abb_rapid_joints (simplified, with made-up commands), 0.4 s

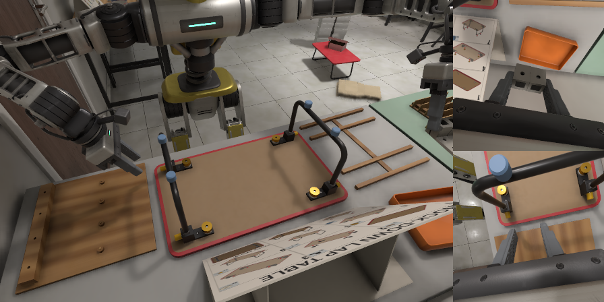R joints 77 75 -79 117 106 -75 -54, 368 -239 140, -3 42 -91, 100 6 0, 40. L joints 107 66 -96 82 -89 75 11, 552 418 254, 43 -4 -90, 9 100 0, 50. Torso joints 375. Base. Camera 813 -124 591, -67 17 -72, 27 96 -2
T_ROB_R: MoveAbsJ [76.7,74.7,-79.0,116.8,106.3,-74.7,-54.3], v10, fine, tool0;
T_ROB_R: g_MoveTo 40.4;
T_ROB_L: MoveAbsJ [106.7,65.9,-95.5,81.8,-89.3,75.2,10.8], v10, fine, tool0;
T_ROB_L: g_MoveTo 49.7;
Set_torso [375.4];
Set_base [0.0,0.0,0.0];

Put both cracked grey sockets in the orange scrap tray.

T_ROB_L: MoveAbsJ [97.9,54.8,-94.9,58.9,-86.0,67.8,-2.7], v300, fine, tool0;
T_ROB_L: g_MoveTo 46.8;
